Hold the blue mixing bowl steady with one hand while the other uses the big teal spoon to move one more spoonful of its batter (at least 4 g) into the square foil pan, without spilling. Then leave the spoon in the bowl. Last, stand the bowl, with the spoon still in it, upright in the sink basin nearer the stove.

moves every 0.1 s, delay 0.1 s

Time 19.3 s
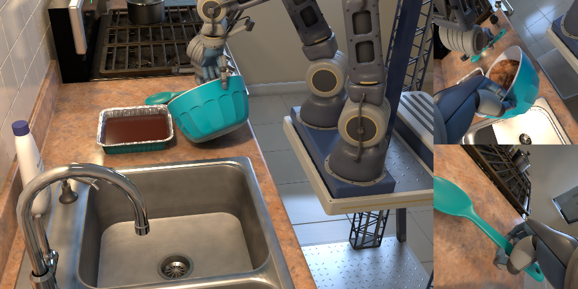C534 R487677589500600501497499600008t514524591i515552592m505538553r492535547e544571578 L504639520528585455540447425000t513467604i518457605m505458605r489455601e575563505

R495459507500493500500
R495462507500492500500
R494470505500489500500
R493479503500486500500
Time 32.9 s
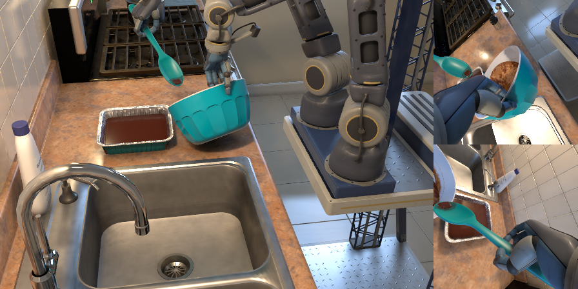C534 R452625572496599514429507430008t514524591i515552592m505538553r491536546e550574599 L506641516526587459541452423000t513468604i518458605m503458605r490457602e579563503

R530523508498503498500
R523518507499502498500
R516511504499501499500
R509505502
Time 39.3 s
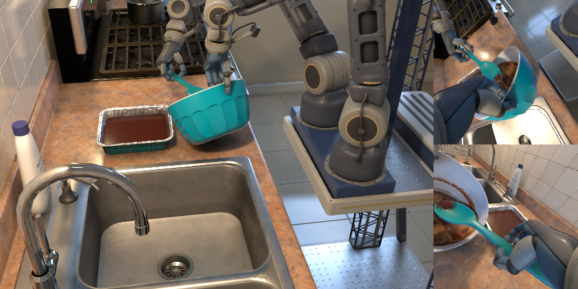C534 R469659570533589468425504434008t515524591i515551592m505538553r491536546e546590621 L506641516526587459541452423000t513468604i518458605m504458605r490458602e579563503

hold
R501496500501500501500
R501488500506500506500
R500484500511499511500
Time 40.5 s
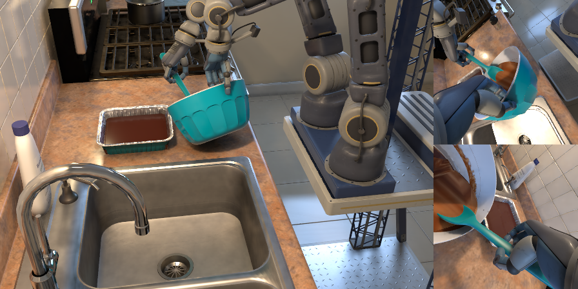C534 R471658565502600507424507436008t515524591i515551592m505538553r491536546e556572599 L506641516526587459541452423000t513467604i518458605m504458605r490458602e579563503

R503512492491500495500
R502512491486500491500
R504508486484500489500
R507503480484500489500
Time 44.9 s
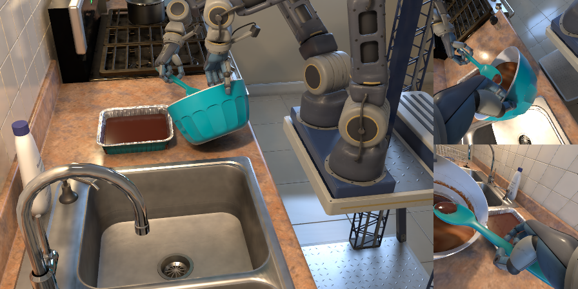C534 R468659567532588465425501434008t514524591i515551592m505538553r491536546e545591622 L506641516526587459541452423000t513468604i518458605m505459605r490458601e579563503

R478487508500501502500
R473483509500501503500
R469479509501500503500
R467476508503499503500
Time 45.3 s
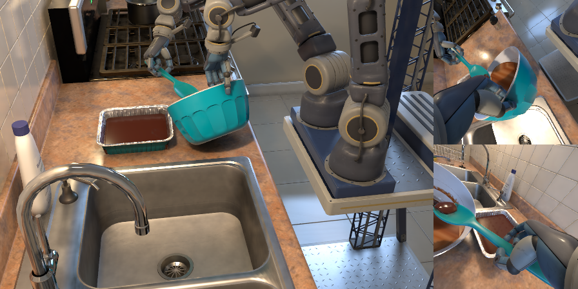C534 R458654569529589465424499435008t514524591i515551592m505538553r491536546e539594620 L506641516526587459541452423000t513468604i518458605m505459605r490458601e579563503

R466476505505498503500
R467481498508498506500
R467487491511498508500
R468490487513497510500
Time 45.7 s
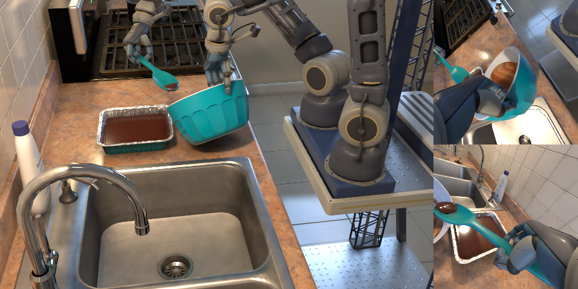C534 R443645571524593473426499433008t514524591i515551592m505538553r491536546e529596613 L506641516526587459541452423000t513468604i518458605m505459605r490458601e579563503

R469492484514496511500
R474494483515497512500
R481497483514497512500
R492498483514496512500
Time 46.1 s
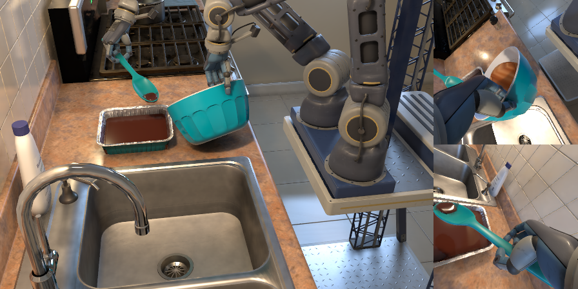C534 R429642565509599494429502429008t514524591i515551592m505538553r491536546e521596601 L506641516526587459541452423000t513468604i518458605m505459605r490458601e579563503

R501501482514496512500e510483488
R506501481513496512500
R507502481513496512500
R508502481513497512500
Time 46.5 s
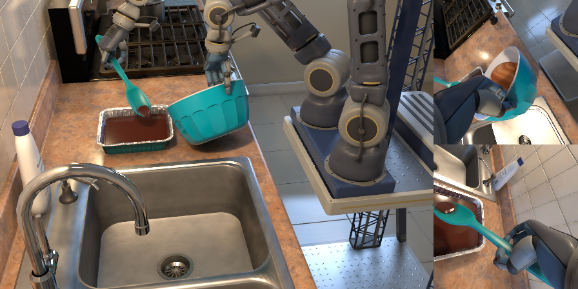C534 R426642558491599514433504426008t514524591i515551592m505538553r491536546e524589594 L506641516526587459541452423000t513468604i518458605m505459605r490458601e579563503

R509503482513497512500
R510503484511498510500
R511503486510499509500
R511503488509499508500
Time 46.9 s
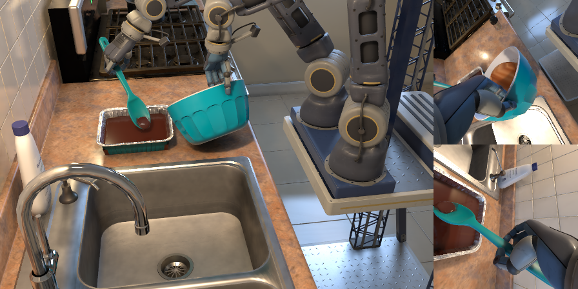C534 R429644551473591531436507424008t514524591i515551592m505538553r491536546e531580585 L506641516526587459541452423000t513468604i518458605m505459605r490458601e579563503

R512503488508499508500
R512503489507500508500
R510501491507500507500
R506499495505500505500
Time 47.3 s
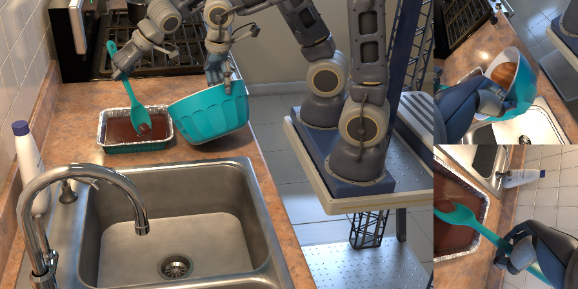C534 R434646546461582541435508424008t514524591i515551592m505538553r491536546e538574574 L506641516526587459541452423000t513468604i518458605m505459605r490458601e579563503

R503498499504500503500
R501497501503500503500
R501497501503500503500
R501497500503500503500
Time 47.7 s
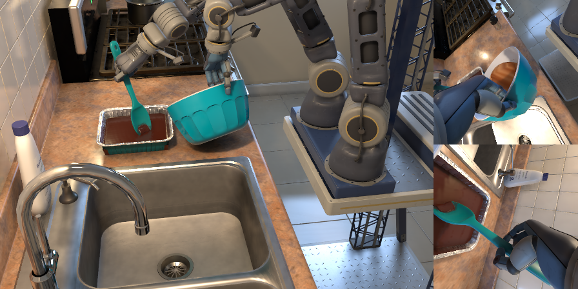C534 R435645545456577546435508424008t514524591i515551592m505538553r491536546e541572568 L506641516526587459541452423000t513468604i518458605m505459605r490458601e579563503

R501497500503500503500
R501497500504501503500
R500497500503500503500
R500497501502500503500
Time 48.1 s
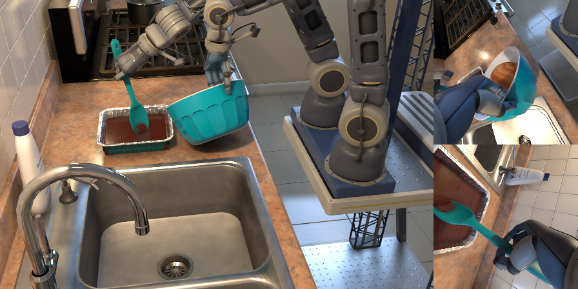C534 R435644546453572550434509425008t514524591i515551592m505538553r491536546e543571564 L506641516526587459541452423000t513468604i518458605m505459605r490458601e579563503

R500497503503500503500
R499498502503500503500
R499498502502500502500
R499498502502500502500
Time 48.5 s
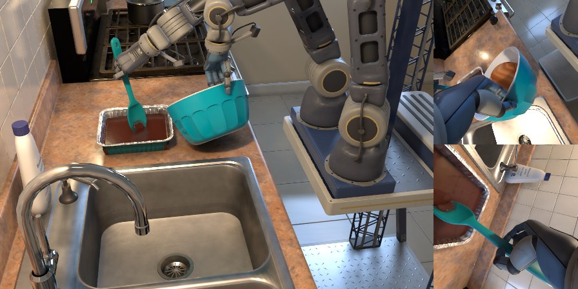C534 R434643546449568553434509425008t514524591i515551592m505538553r491536546e544571560 L506641516526587459541452423000t513468604i518458605m505459605r490458601e579563503

R499498503502500502500 Li497522488m499508496r500503499
R499498502502500502500
R498498503502500502500
R498494502 Lt504465479i497521488m500504498r501504498
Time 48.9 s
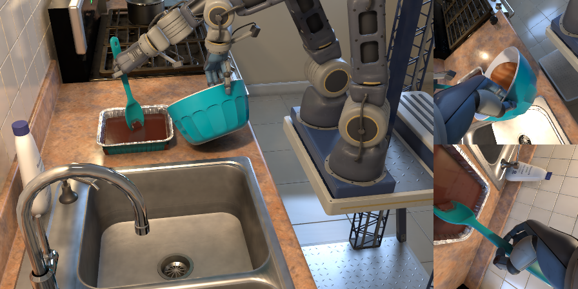C534 R433643547448565555434509426008t514524591i515551592m505538553r491536546e544571557 L506641516526587459541452423000t513467604i518458606m503459605r490458602e579563503

R498490503 Lm501503498
R497485505
R497483505499500499500
R497482507497501497500 Li497522488m500505497r500503498
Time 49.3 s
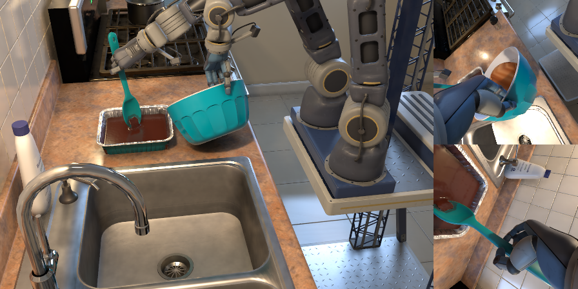C534 R431639549447564555434509426008t514524591i515551592m505538553r491536546e544571560 L506641516526587459541452423000t513467604i518457606m503458605r490458602e579563503

R497482509494501495500
R497482512491502492500
R496482515488502489500 Lt504466479m501504498
R496482516487502488500
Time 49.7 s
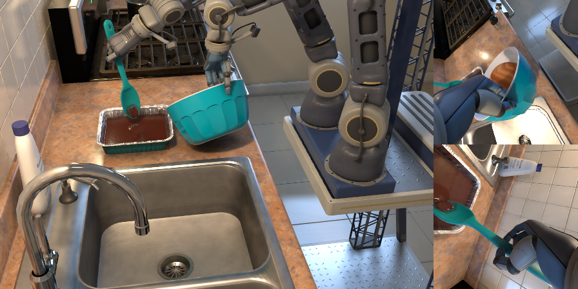C534 R429632552454572551433509426008t514524591i515551592m505538553r491536546e542571570 L506641516526587459541452423000t513467604i518457606m502458605r490458601e579563503

R497483516487502488500
R498486512490501491500
R499491508493501494500
R500495503
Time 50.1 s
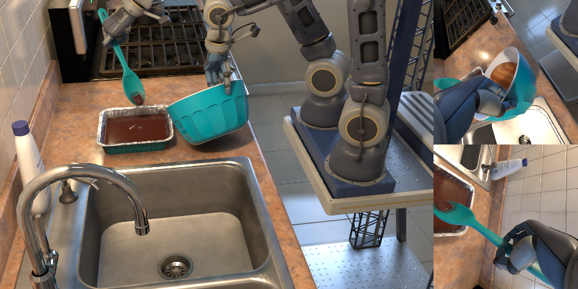C534 R428626558468587538432507427008t514524591i515551592m505538553r491536546e537576582 L506641516526587459541452423000t513467604i518457606m503458605r489458601e579563503

R501497501499500499500
hold
Lt503466479i497523487m500505497
hold
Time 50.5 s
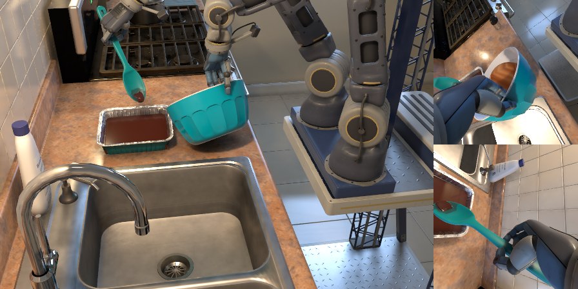C534 R428625559471589535432507427008t514524591i515551592m505538553r491536546e536577583 L506641516526587459541452423000t513467604i518457606m503458605r489458601e579563503

hold
R501499500 Lm501504498r501503499
hold
hold
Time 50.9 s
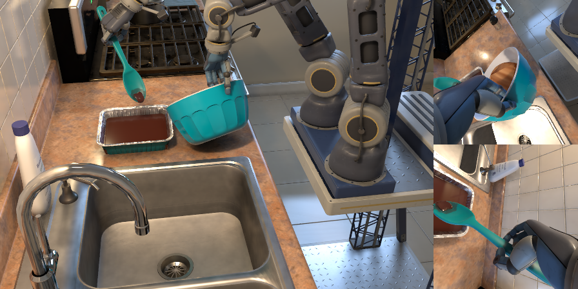C534 R428625559471589535432507427008t514524591i515551592m505538553r491536546e536577583 L506641516526587459541452423000t513467604i518457606m503458605r490458601e579563503

hold
hold
hold
hold
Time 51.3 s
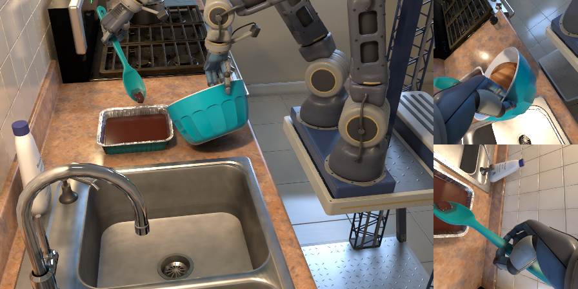C534 R428625559471589535432507427008t514524591i515551592m505538553r491536546e536577583 L506641516526587459541452423000t513467604i518457606m503458605r490458602e579563503

hold
hold
hold
hold
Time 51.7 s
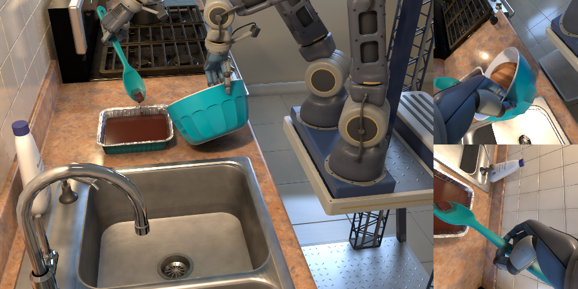C534 R428625559471589535432507427008t514524591i515551592m505538553r491536546e536577583 L506641516526587459541452423000t513467604i518457606m503458605r490458602e579563503

hold
hold
hold
hold
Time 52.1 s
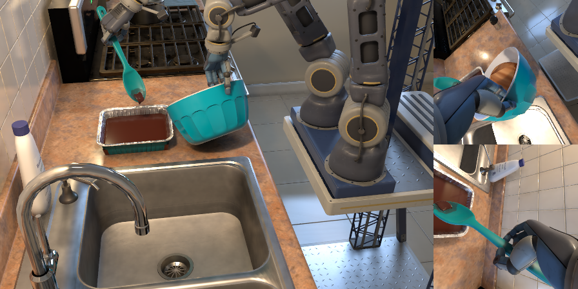C534 R428625559471589535432507427008t514524591i515551592m505538553r491536546e536577583 L506641516526587459541452423000t513467604i518457606m503458605r490458602e579563503

hold
hold
hold
hold
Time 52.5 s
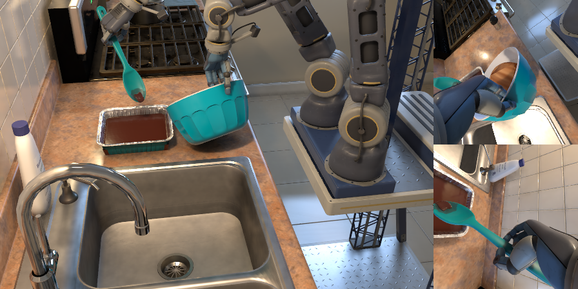C534 R428625559471589535432507427008t514524591i515551592m505538553r491536546e536577583 L506641516526587459541452423000t513467604i518457606m503458605r490458602e579563503

hold
hold
hold
R505499502496503496500
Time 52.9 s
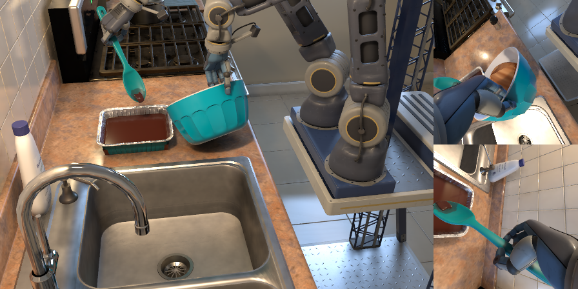C534 R428625559471589535432507427008t514524591i515551592m505538553r491536546e536577583 L506641516526587459541452423000t513467604i518457606m503458605r490458602e579563503

R509498505492506492500
R517496510489506490500
R525495513487505489500
R533499515487505489500
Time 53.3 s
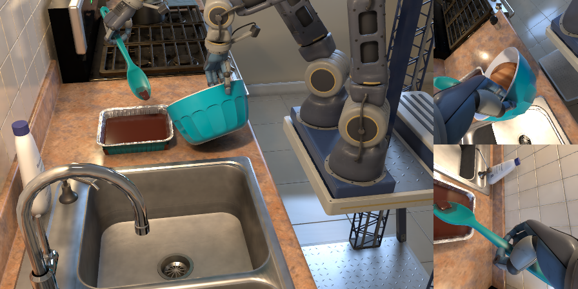C534 R432625561483595528428507431008t514524591i515551592m505538553r491536546e536577585 L506641516526587459541452423000t513467604i518457606m503458605r490458602e579563503

R538504515489505491500
R542512514491504493500
R543520512493504495500 Lt503467480m501505498
R542527509496504497500
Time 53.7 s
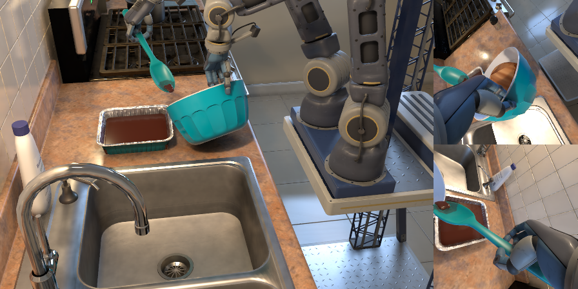C534 R448627568498599512424506435008t514524591i515551592m505538553r491536546e547572590 L506641516526587459541452423000t513467604i518457606m503458605r490458602e579563503

R540532506498503498500e529490500
R535536503 Lm500506497
R529537500
R521533495
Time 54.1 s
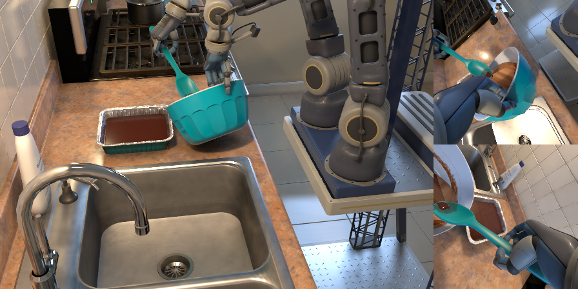C534 R464641571501600508422506438008t514524591i515551592m505538553r491536546e559568591 L506641516526587459541452423000t513467604i518457606m504458605r490458602e579563503

R515529491
R511525488
R510520488
R509515490499500500500
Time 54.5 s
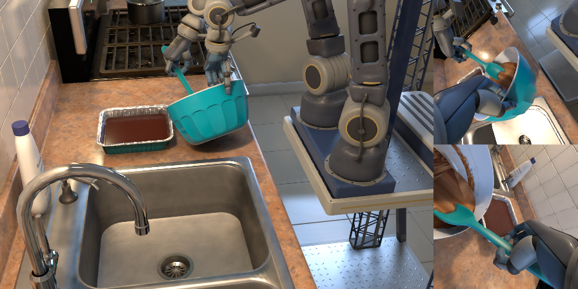C534 R472655568501600508422506438008t514524591i515551592m505538553r491536546e560568591 L506641516526587459541452423000t513467604i518457606m503458605r490458602e579563503

R507511492498500499500
R506510494493500495500
R507511494487500491500
R510508490484500490500
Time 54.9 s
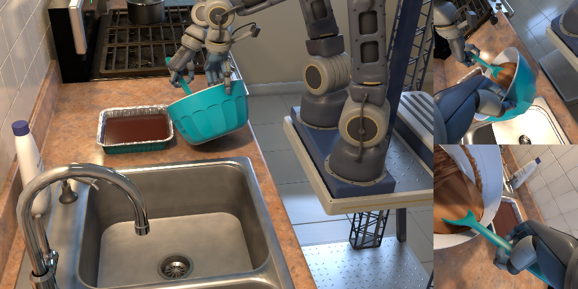C534 R475661564505600503422506438008t514524591i515551592m505538553r491536546e558569594 L506641516526587459541452423000t513467604i518457606m503458605r490458602e579563503

R513503484483500490500
R516501480484500489500
R516500481484500489500
R508498489486500491500
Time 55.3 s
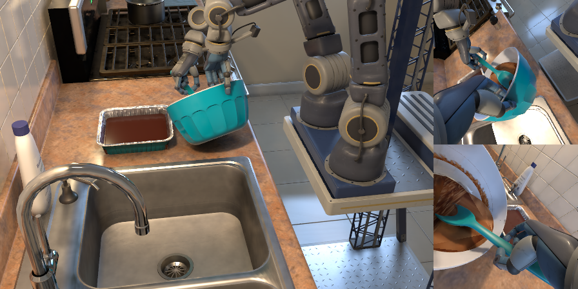C534 R480664557521596480423504437008t514524591i515551592m505538553r491536546e554575604 L506641516526587459541452423000t513467604i518457606m503458605r490458602e579563503

R497496502489500493500
R484491515493500495500
R474487525496500497500
R469487527
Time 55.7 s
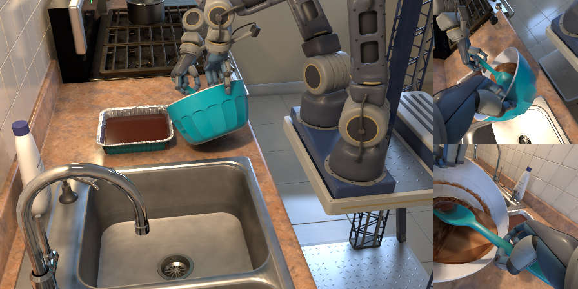C534 R479662556531588465423502436008t514524591i515551592m505538553r491536546e550581612 L506641516526587459541452423000t513467604i518457606m503458605r490458602e579563503

R470490525500500501500
R482494515501500501500
R495498505
hold
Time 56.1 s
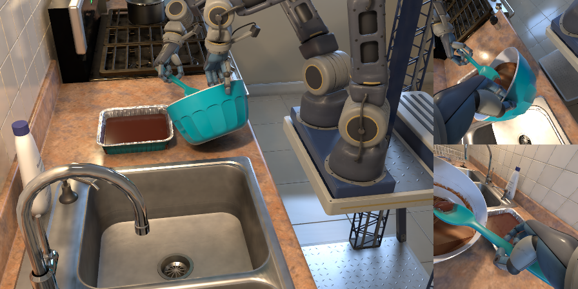C534 R467658566532588464423502436008t514524591i515551592m505538553r491536546e544585614 L506641516526587459541452423000t513467604i518457606m503458605r490458602e579563503

hold
hold
hold
hold
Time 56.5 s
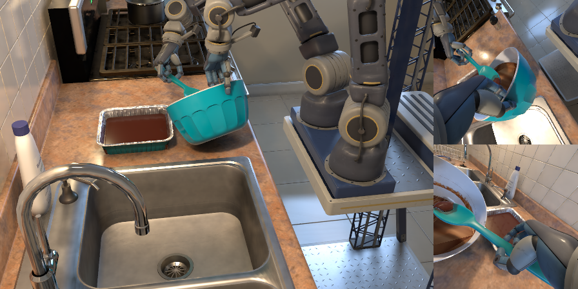C534 R467658566532588465423502436008t514524591i515551592m505538553r491536546e544585614 L506641516526587459541452423000t513467604i518457606m503458605r490458602e579563503

hold
hold
hold
hold
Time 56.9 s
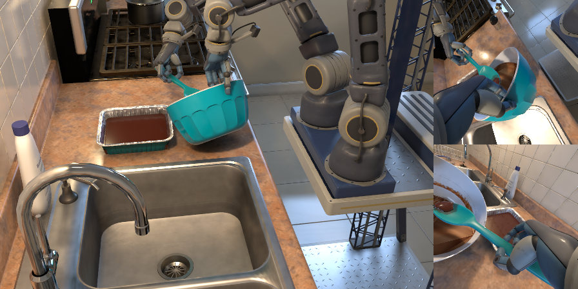C534 R467658566532588465423502436008t514524591i515551592m505538553r491536546e544585614 L506641516526587459541452423000t513467604i518457606m503458605r490458602e579563503

hold
hold
hold
R500490504506499506500 Lt502467480i497524486
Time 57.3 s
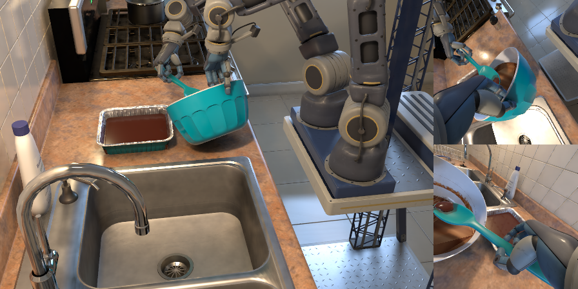C534 R467658566532588465423502436008t514524591i515551592m505538553r491536546e544585614 L506641516526587459541452423000t513467604i518457606m503458605r490458602e579563503

R499483509511498511500
R501487507514499512500
R502495503516500511500
R504502498516500511500
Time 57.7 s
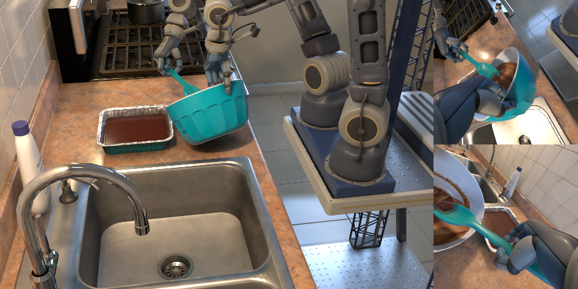C534 R467654569520595477424501435008t514524591i515551592m505538553r491536546e549579609 L506641516526587459541452423000t513467604i518457606m503458605r490458602e579563503

R506506493515500511500
R509508487514500510500
R510508482512500508500
R509509484507500504500
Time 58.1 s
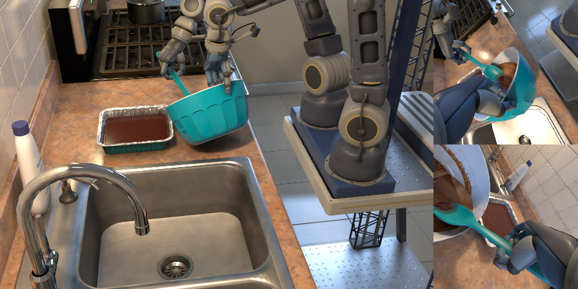C534 R468657567504600500424503436008t514524591i515551592m505538553r491536546e555572598 L506641516526587459541452423000t513467604i518457606m503458605r490458602e579563503

R507510488501500500500
R504512491493500495500
R502513491486500491500
R504509487484500490500
